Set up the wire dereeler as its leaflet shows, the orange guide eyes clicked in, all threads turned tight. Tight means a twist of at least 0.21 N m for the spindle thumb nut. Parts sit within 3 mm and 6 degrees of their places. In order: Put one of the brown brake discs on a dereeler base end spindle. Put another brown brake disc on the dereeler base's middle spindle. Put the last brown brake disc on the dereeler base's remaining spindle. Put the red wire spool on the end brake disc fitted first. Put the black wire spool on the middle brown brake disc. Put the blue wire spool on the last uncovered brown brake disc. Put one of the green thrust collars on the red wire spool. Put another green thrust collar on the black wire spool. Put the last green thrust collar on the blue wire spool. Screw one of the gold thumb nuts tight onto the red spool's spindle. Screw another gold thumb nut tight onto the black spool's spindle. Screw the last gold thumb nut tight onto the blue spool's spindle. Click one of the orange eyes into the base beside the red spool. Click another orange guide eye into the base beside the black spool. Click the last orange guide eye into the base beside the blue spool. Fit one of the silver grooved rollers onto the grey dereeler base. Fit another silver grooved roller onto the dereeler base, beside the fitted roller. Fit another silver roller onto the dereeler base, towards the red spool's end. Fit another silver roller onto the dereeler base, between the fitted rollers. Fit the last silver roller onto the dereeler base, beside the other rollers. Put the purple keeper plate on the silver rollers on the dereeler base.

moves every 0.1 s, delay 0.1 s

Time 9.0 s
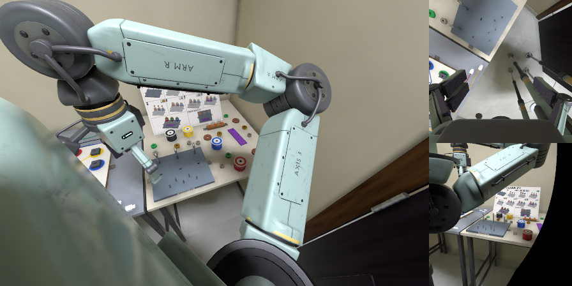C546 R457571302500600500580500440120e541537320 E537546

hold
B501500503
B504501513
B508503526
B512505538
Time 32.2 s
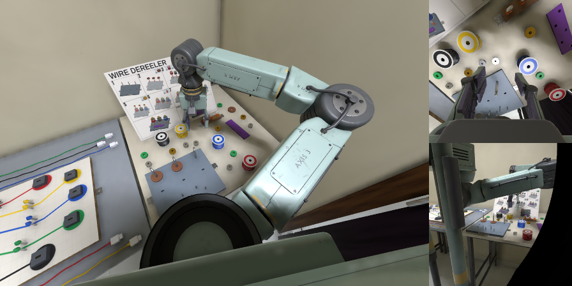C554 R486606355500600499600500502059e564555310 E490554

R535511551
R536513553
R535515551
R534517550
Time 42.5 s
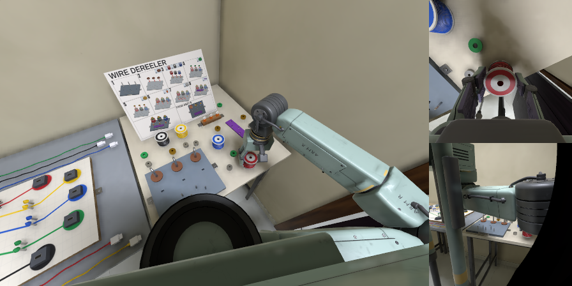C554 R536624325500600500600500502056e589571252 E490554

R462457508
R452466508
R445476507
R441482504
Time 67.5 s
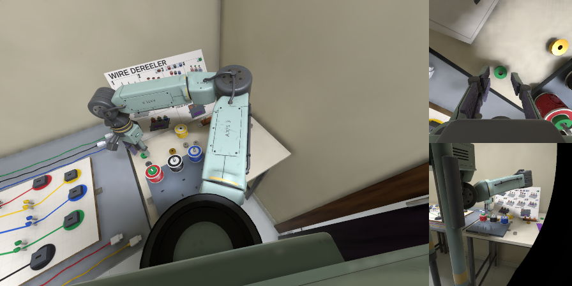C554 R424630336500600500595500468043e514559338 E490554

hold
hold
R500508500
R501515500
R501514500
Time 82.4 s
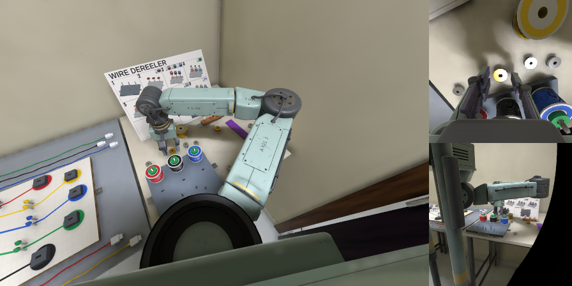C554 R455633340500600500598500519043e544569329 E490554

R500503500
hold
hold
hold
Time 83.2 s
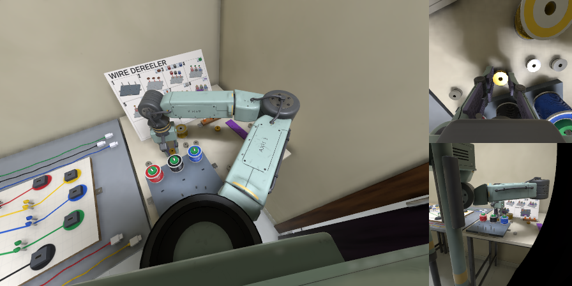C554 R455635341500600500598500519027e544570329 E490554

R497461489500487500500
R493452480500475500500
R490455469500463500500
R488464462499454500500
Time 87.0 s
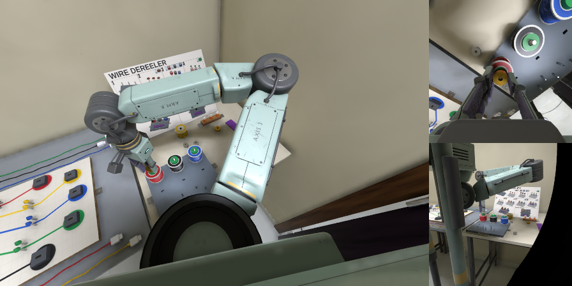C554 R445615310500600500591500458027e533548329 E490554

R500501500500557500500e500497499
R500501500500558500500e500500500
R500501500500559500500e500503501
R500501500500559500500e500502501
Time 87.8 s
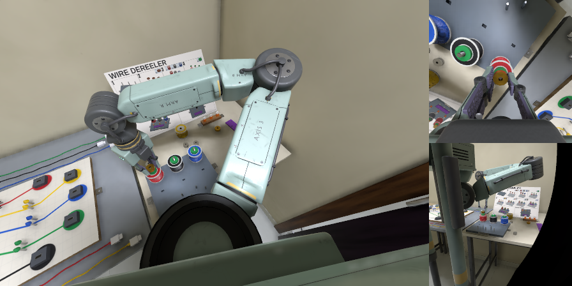C554 R445615310500600500444500417027e533547329 E490554

R500501500500558500500e499500500
R500501500500558500500e499503501
R500501500500559500500e499497499
R500501500500558500500e499503501
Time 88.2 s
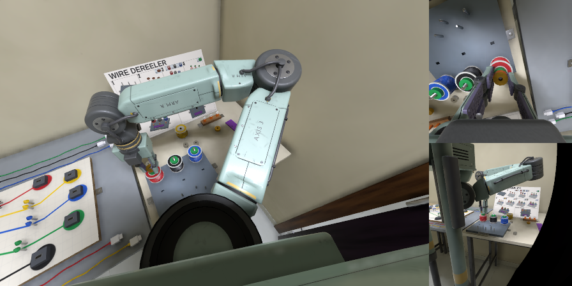C554 R445615310500600500401500490027e533547329 E490554

R500501500500559500500e499498499
R500501500500554500500
R500501500500534500500e499490496
R500501500500512500500
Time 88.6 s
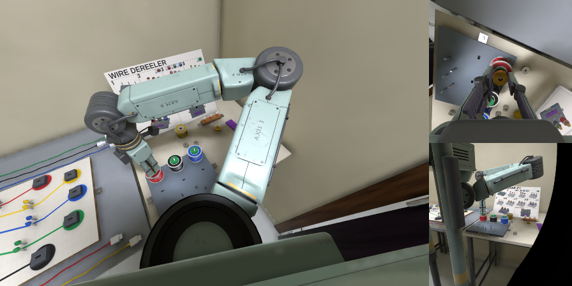C554 R445615310500600500427500568027e533544328 E490554

hold
hold
R500501500500484500511
R500501500500467500500
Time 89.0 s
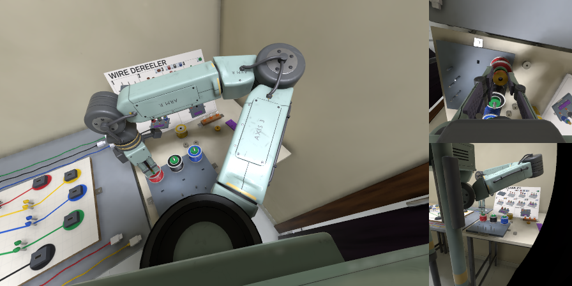C554 R445615310500600500434500576027e533544328 E490554

R500501500500453500500
R500500500500445500500e499523508
R500500500500443500500
R500500500500443500500
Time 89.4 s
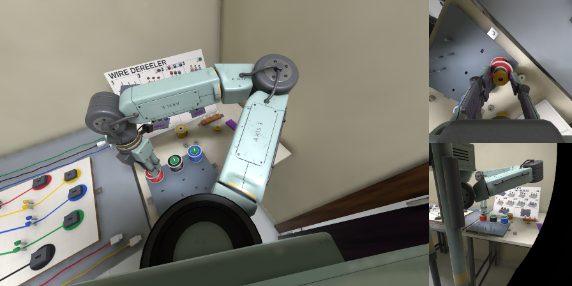C554 R445615310500600500402500521038e533551330 E490554

R500500500500441500500
R500500500500442500500e495522506
R500500500500441500500
R500500500500441500500
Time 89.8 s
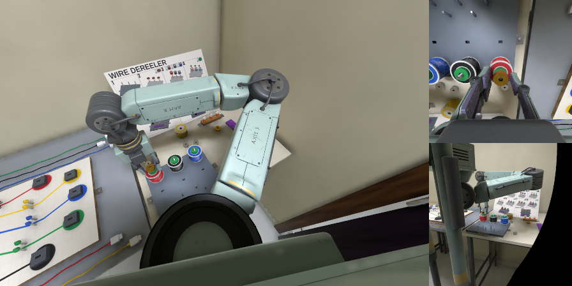C554 R445615310500600500420500440038e532560333 E490554

R500500500501441500500
R500500500500442500500
R500500500500441500500e498501500
R500500500500442500500
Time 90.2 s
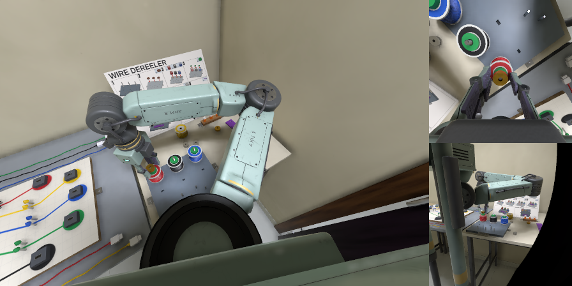C554 R445615310500600500495500400038e531568335 E490554

R500500499500442500500e499499500
R500500500500442500500e500495499
R500500500500442500500
R500500500500442500500e500500500
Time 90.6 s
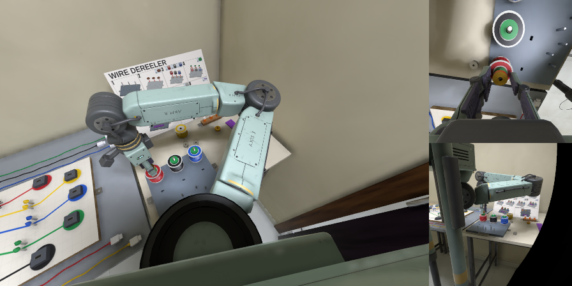C554 R445615310500600500573500432038e531567334 E490554

R500500500500442500500e499495499
R500500500500441500500
R500500500500441500500e500500500
R500501501500441500500e501496499
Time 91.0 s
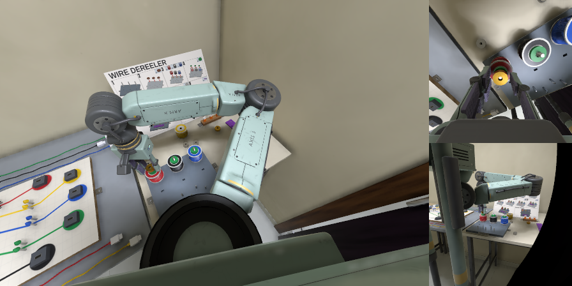C554 R445615310500600500599500511038e531567335 E490554

R500500500500442500500
R500500500500441500500e500500500
R500500500500442500500e501497500
R500500500500448500487
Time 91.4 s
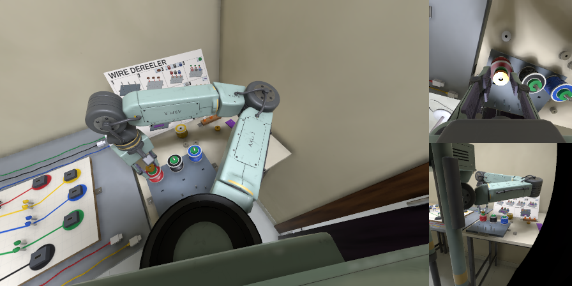C554 R445615310500600500555500584038e531567334 E490554

R500500500500481500500
R500500500500519500500
R500500500500543500500
R500500499500555500500
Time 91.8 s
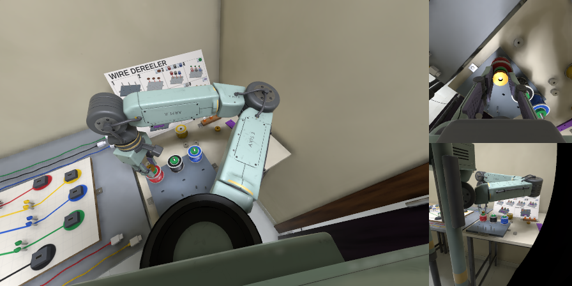C554 R445616310500600500528500596028e531568334 E490554

R500500499500560500500
R500500499500559500497
R500500499500559500500
R500500499500560500500
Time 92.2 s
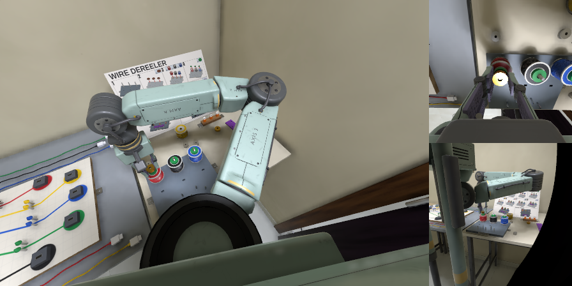C554 R445616310500600500590500544028e532560333 E490554

R500500499500560500500e502475492
R500500499500559500500
R500500499500559500500
R499500500500560500500e500492498
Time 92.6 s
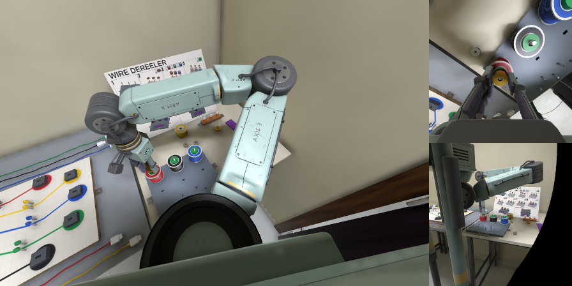C554 R445616310500600500591500458028e533549330 E490554

R499500500500560500500e500496499
R499500500500559501500e501504501
R500500500500559500500e501500500
R500500500500559500500e500503501
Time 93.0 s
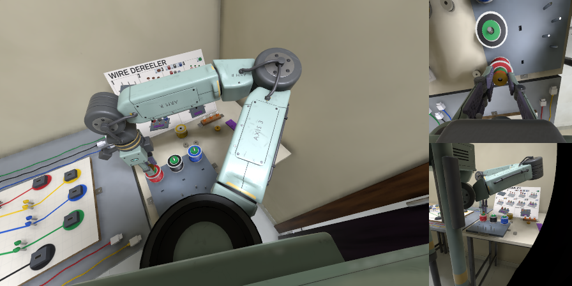C554 R445616310500600500524500403028e533547329 E490554

R500500500500559500500e500499499
R500500500500559500500e500500500
R500500500500559500500e500499500
R500500500500559500500e500503501
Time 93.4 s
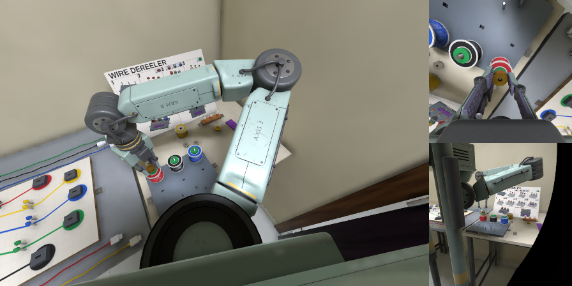C554 R445616310500600500440500420028e533547329 E490554

R500500500500560500500e500501500
R501500500500560500500e500502500
R501500500500560500500e500499499
R501500500500560499500e499496499
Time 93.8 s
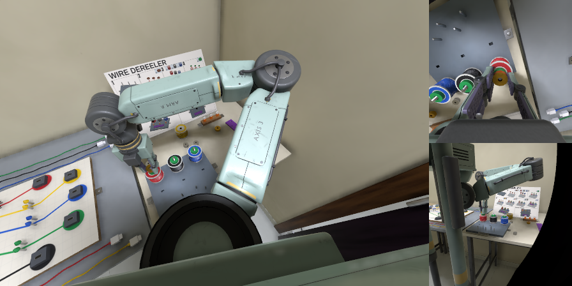C554 R445616310500600500400500494028e533547329 E490554

R501500500500559499500e499499500
R501500500500555500500
R501500500500536500500e500493497
hold
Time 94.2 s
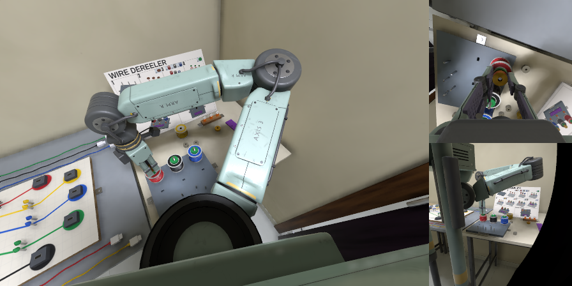C554 R445616310500600500431500573028e533545328 E490554

hold
R501500499500500500500
hold
hold
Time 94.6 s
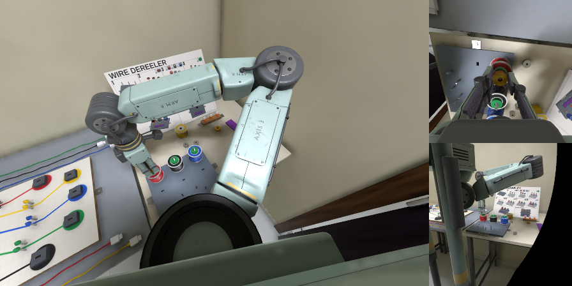C554 R445616310499600500440499580028e533545328 E490554

R500500500500500500500
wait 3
R501500500500484499510
R501500499500467499500
R501500499500453500500
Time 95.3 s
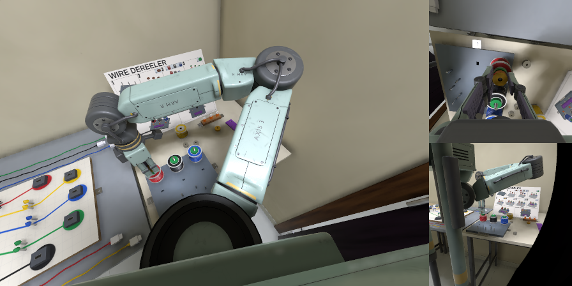C554 R445616310500600500434500575028e533546329 E490554

R500500500500445500500e500524508
R500500501500442500500
R500501500500441500500
R500500500500441500500
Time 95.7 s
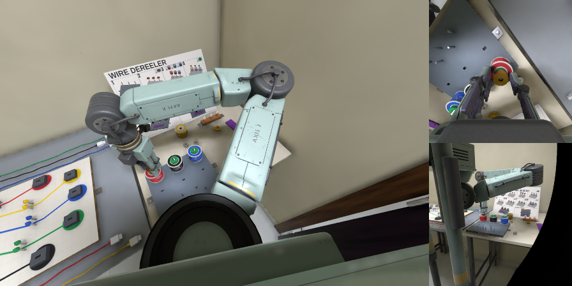C554 R445616310500600500400500507038e533555331 E490554

R500500500500441500500
R499500500500442500500e496522506
R499500500500441500500
R500500500500440500500
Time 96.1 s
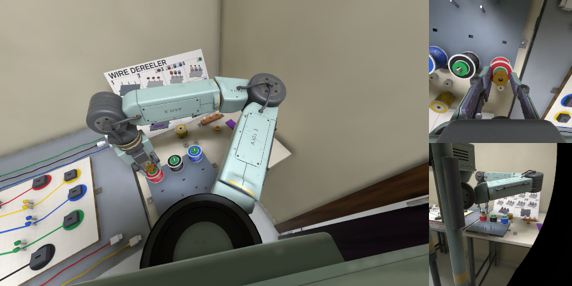C554 R445616310500600500431500428038e532563334 E490554

R501501500500441500500e500506501
R500500500501441500500e501498500
R500500500501440500500
R500500500500439500500e499497499
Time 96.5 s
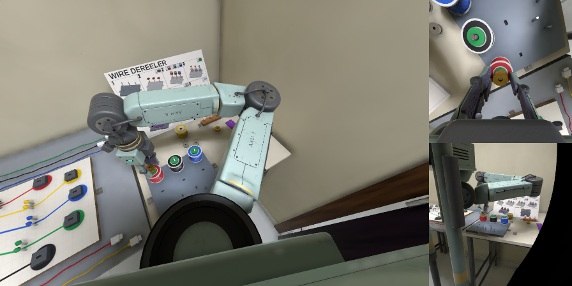C554 R445616310500600500512500401038e531567335 E490554

R500500500500440500500e499496499
R500500500500441500500
R500500500500440500500e501499500
R500500500500442500500e500495499
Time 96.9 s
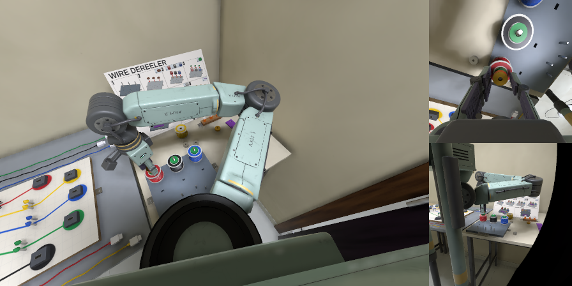C554 R445616310500600500585500448038e531568335 E490554

R500500500500440500500
R500500500500439500500e500497499
R500500500500441500500
R500500500500442500500e499505501
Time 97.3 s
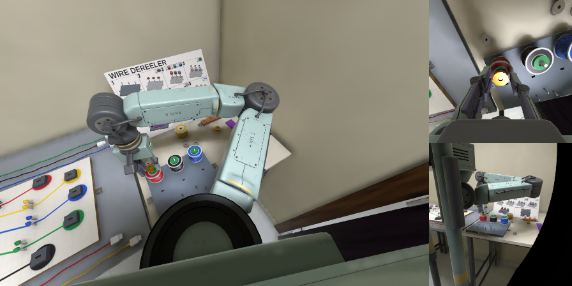C554 R445616310500600500594500533038e531567334 E490554

R500500500500440500500e500495499
R500500500500441500500
R500500500500447500487
R500500500500480500500
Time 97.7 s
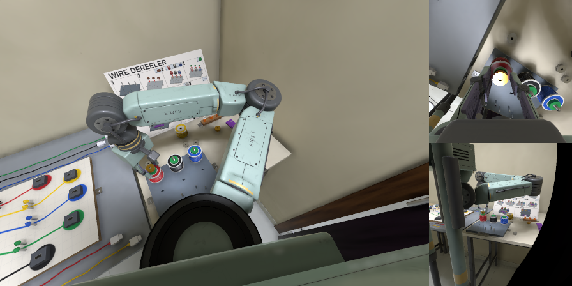C554 R445616310500600500535500594038e531567335 E490554

R500500500500518500500
R500500500500544500500
R500500499500555500500
R500500499500560500500
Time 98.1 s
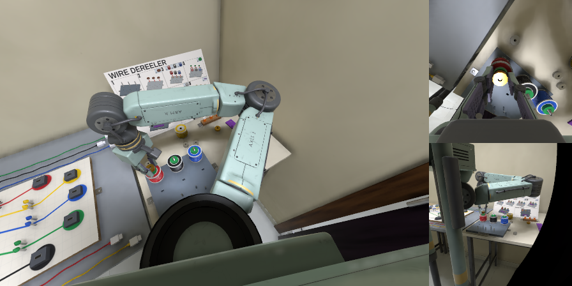C554 R445616310500600500544500590028e531567334 E490554

R500500499500559500500
R500500499500560500500
R500500499500560500500
R499500499500560500500
